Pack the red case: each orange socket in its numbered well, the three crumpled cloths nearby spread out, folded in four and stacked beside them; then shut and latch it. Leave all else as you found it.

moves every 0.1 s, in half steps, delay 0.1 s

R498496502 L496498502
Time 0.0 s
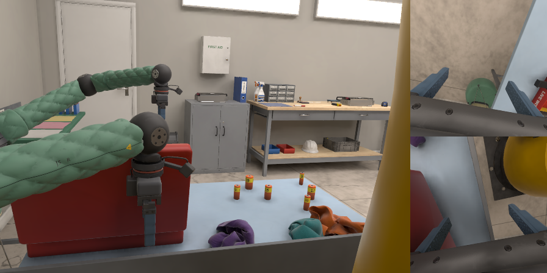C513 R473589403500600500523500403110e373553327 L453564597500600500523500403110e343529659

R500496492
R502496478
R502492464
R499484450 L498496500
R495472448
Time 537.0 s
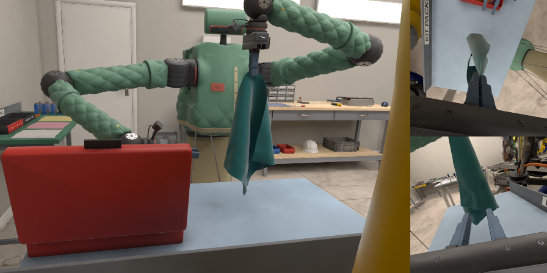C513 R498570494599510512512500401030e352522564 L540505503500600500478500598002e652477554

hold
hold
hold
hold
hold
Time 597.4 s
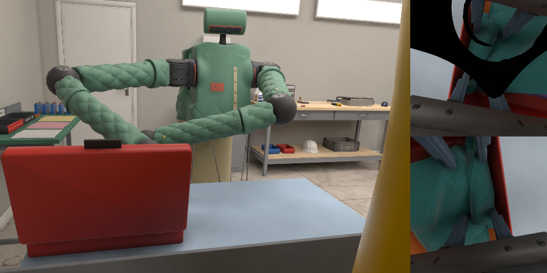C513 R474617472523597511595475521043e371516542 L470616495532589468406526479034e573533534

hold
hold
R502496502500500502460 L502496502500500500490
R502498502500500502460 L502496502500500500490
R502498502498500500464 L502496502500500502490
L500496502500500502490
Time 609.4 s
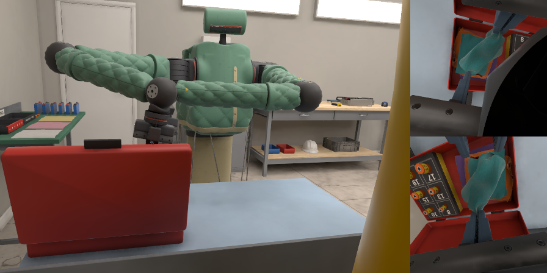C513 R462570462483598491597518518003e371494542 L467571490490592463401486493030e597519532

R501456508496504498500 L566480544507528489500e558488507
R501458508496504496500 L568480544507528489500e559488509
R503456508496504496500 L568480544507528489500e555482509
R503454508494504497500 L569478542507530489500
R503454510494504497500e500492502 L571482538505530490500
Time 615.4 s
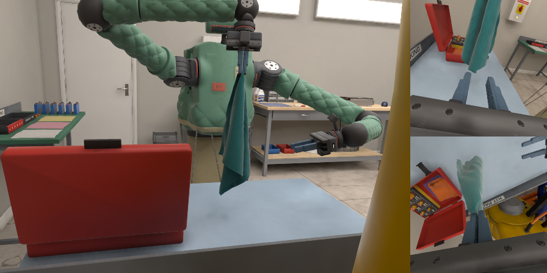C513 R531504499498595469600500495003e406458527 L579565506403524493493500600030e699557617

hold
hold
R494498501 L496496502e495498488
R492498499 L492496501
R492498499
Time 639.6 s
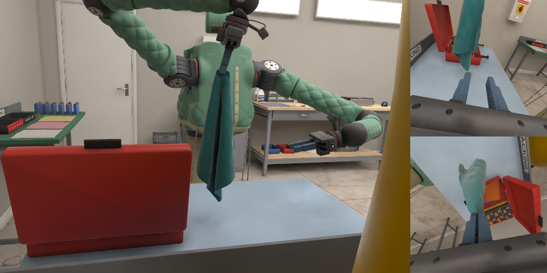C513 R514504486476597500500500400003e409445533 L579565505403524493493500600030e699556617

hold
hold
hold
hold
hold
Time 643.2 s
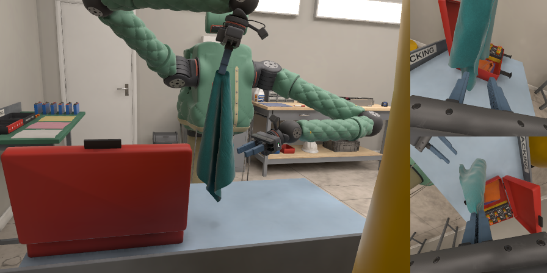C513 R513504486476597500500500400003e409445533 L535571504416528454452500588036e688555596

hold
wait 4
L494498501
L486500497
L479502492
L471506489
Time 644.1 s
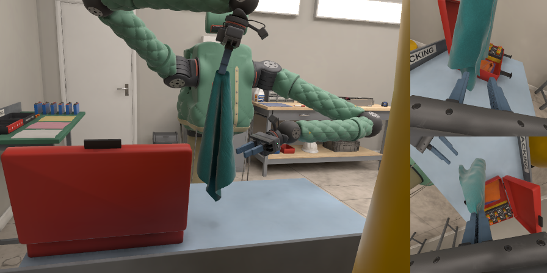C513 R513504486476597500500500400003e409445533 L532571502416528454452500588036e686556594

L465508487
L461510485
L463508485
L467506487
L479504492500500500500
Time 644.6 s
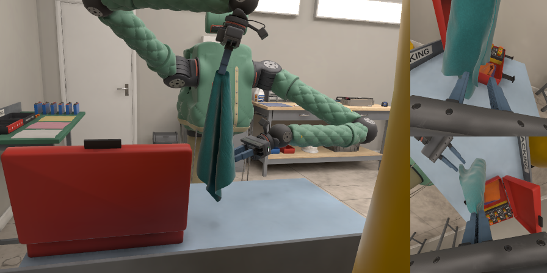C513 R513504486476597500500500400003e409445533 L524574498416528454452500588036e678562588

L486502497
L494498501
hold
hold
hold
hold
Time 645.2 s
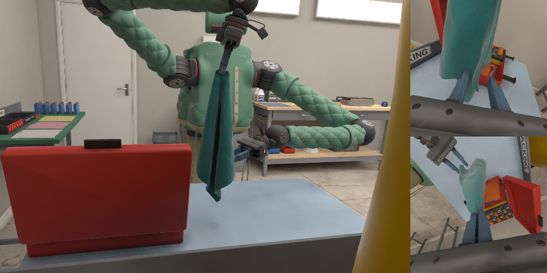C513 R513504486476597500500500400003e408445533 L522575497415528454453500588036e677563586

hold
hold
L498498502500500500464
hold
L500496504
hold
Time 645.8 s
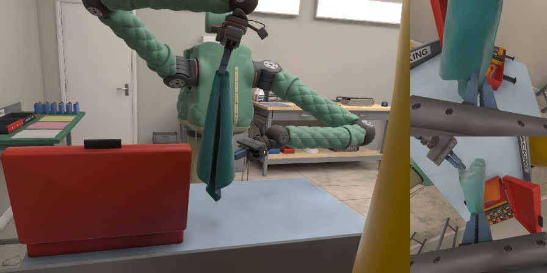C513 R513504486476597500500500400003e409445533 L522575497415528454453500588002e677563586

hold
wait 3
R500498502 L508494505500502498500
R500500500500500498500 L518490506503502494500
R498500498500498496500 L534484505505502488500e531420487
R498502498500496496500 L548480506506504482500e537398487
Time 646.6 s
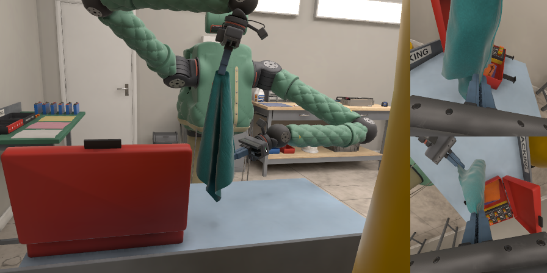C513 R513505485477597500501500400003e408446533 L526573497416532456453500588002e680556586

R496502496500496496500 L558474507508506477500
R495506493500496496500 L562472505510506475500
R493508489501496494500 L560470501510506473500
R491512487501496494500 L558468499511506471500
R489514485501496494500e499516492 L555466495511506469500
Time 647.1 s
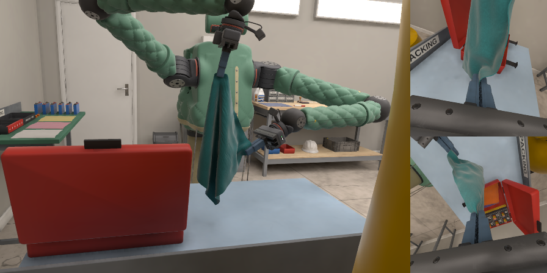C513 R512507482481598500505501400003e405449532 L541567497423552462458503591002e690530586

R489516487501496494500 L551468492511506469500
R489516487499496494500 L549468490511506471500
R489518485499494494500 L547468490511506471500
R489520485501494494500 L545464488511508469500
R491522487501496494500e505518488 L541464488511506469500e481442470
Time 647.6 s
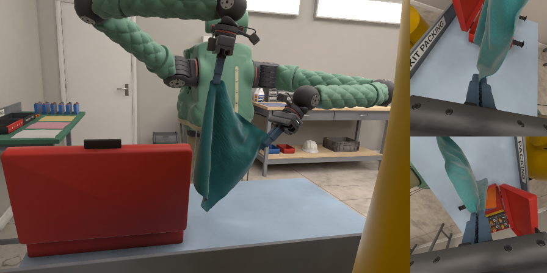C513 R509512478487599499510500401003e401453532 L555559494439574473464505593002e690513584

R493524487501496494500e501526488 L535466489511506469500
R493526489501494494500 L535464489511506469500
R493528489501496494500 L533466489511506469500
R495526488501496494500 L533462487511506469500
R495528488501494494500 L533462487511506469500
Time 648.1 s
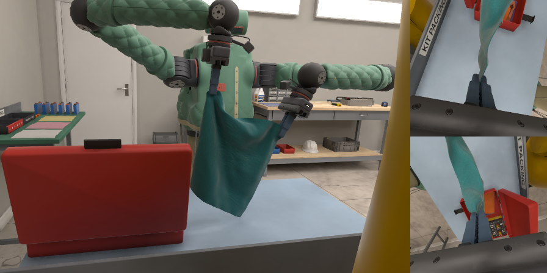C513 R507520473492600500514501401003e398459532 L565550490462591484471504595002e684498577

R495532490499494494500 L531464487511506471500e461450464
R497536490499496494500 L531464485511506471500
R499540490501496494500 L529462485511506471500
R499540490501496494500 L525466484511504471500
R501536492501496494500 L521470486508504475500
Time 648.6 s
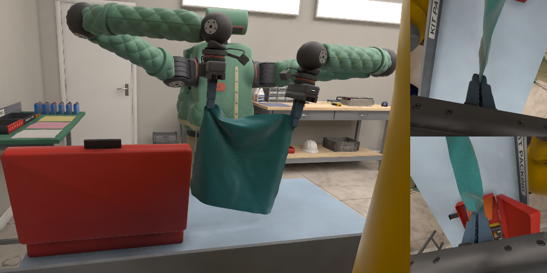C513 R506531469498600500519500402003e395466530 L573541486487599496476501597002e675484570

R503526494 L517476489506504482500
R502514498500498498500 L512484495503504488500
R504504502 L508492501
L504496502500500498500
L502496504
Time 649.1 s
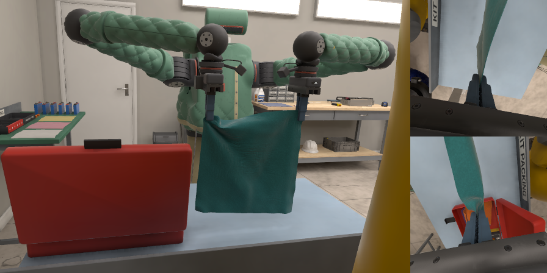C513 R506537468500600500521500402003e395469530 L576537483500600500479500598002e671480568

hold
R500498502
hold
hold
hold
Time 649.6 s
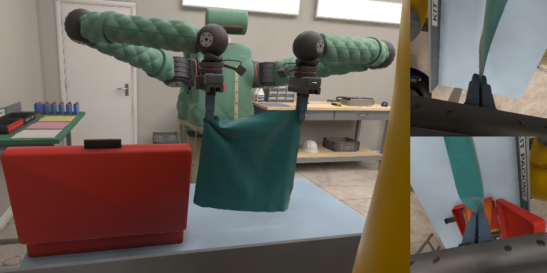C513 R505537468500600500521500402003e395469530 L576537483500600500479500598002e671480567

hold
hold
R504496504 L504498502
R506496505 L506498503
hold
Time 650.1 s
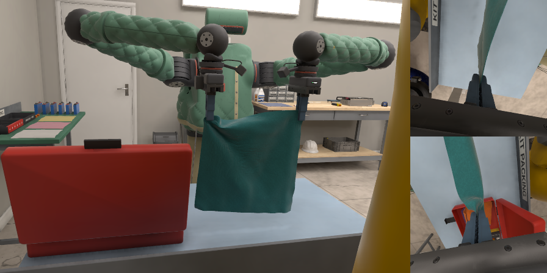C513 R506537468500600500521500402003e395469529 L576537483500600500479500598002e672480568

hold
hold
hold
hold
hold
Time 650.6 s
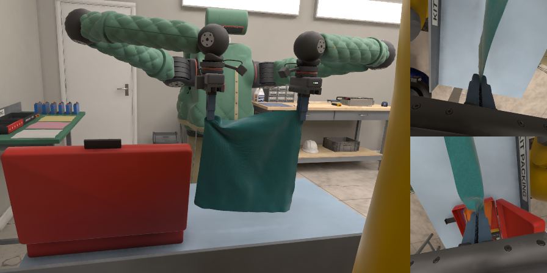C513 R506537468500600500521500402003e395469529 L576537483500600500479500598002e672480568

hold
hold
hold
hold
hold
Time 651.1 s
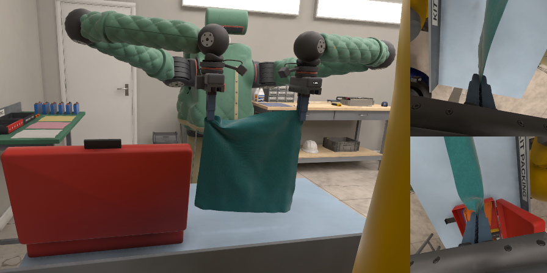C513 R506537468500600500521500402003e395469529 L577537483500600500479500598002e672480568

hold
hold
hold
hold
hold
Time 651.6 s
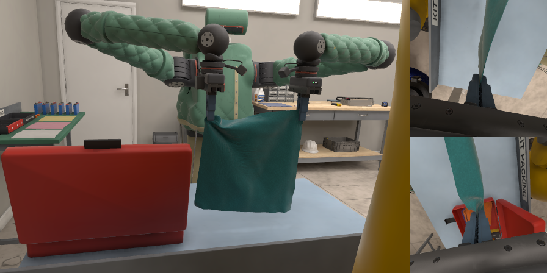C513 R506537468500600500521500402003e395469529 L577537483500600500479500598002e672480568

hold
R504496500 L504498502
R506498499500500498500 L508500499
R512502495501500494500 L514502495
R515506491501500492500 L521504494
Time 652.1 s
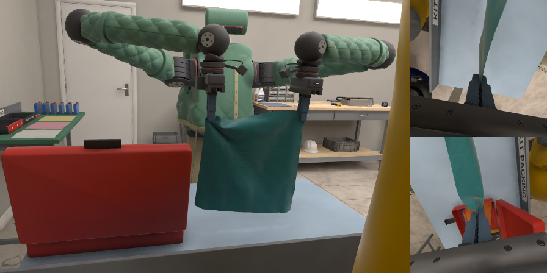C513 R507537467503600500521500402003e395469529 L578537482500600500479500598002e672480568

R517508489501500490500 L523506490e498510496
R521508490503500490500 L525508488e498510496
R521508488503500490500 L527508488
R521506486501500488500 L527508490
R521506488501500488500e520518484 L527508490
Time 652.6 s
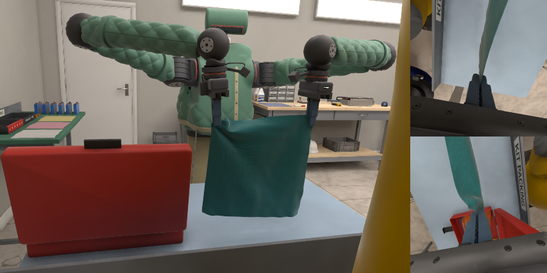C513 R512540463512599503521500402003e397474527 L584540479500600500479500598002e674482569

R519508490501500490500e520518484 L527508488
R519506488501500490500e522520482 L527508488
R519508486503500488500 L527508488
R519510488503500488500 L525508490
R517510491501500490500 L523510494
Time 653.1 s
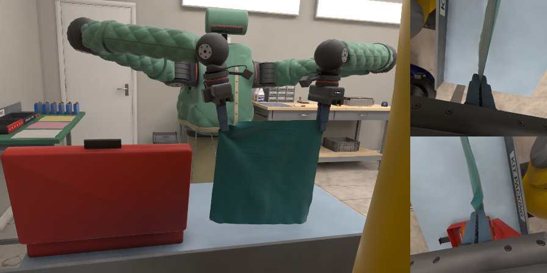C513 R517543459522597505521500402003e398477525 L591543475500600500479500598002e676484570

R514510503501500492500 L516512503
R507518517501500494500 L511516517
R499524530 L503522530
R495526540 L497528540e506516503
R494530546 L494532544
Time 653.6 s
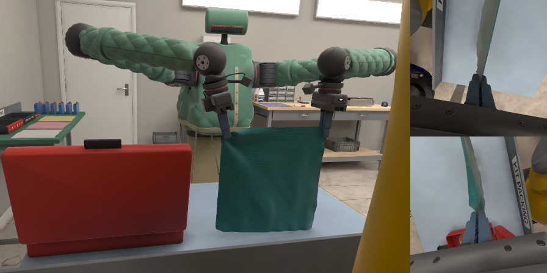C513 R518549463527596505521499402003e395481526 L593550479500600500479500598002e679487573

R492532545 L492532545
R490536545500498500500 L492538547500502500500
R492542547 L492542549
R492544549502496502500e496516500 L492542547e508522503
R490544549 L492544549e506522503
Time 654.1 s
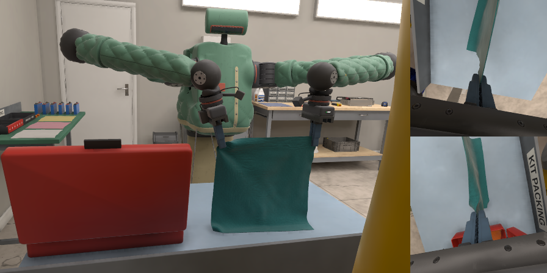C513 R516561475526596506523500403003e389485529 L590561492500600500480501598002e684491577

R489544551500496502500 L491548551500502500500e506526503
R489548551 L489548551
R489548551500498502500 L489548551500502500500
R490544547500496502500 L492542547
R495528532 L497528532
